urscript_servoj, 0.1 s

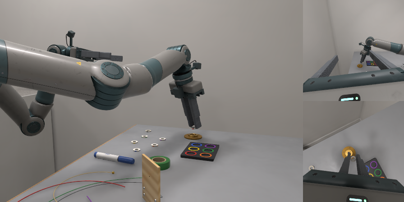R joints 71 5 -51 53 -136 88 23, 850 -58 60, 31 7 -95, 22 -98 0, 23. L joints 26 22 7 137 -127 73 5, 619 207 302, 83 -56 -7, -55 -83 10, 128. Torso joints 643. Camera 348 -933 310, 35 92 -16, 93 -36 -1
servoj([1.2439, 0.0841, -0.8915, 0.9195, -2.3698, 1.5331, 0.3952]) # right
rq_move(209) # right
servoj([0.4469, 0.3885, 0.1286, 2.3946, -2.2192, 1.2724, 0.0892]) # left
rq_move(0) # left
set_torso([0.643])

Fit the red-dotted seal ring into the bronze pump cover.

servoj([1.2671, 0.0071, -0.9108, 0.7654, -2.3781, 1.4370, 0.3297]) # right
rq_move(225) # right
servoj([0.4471, 0.3886, 0.1285, 2.3945, -2.2178, 1.2722, 0.0887]) # left
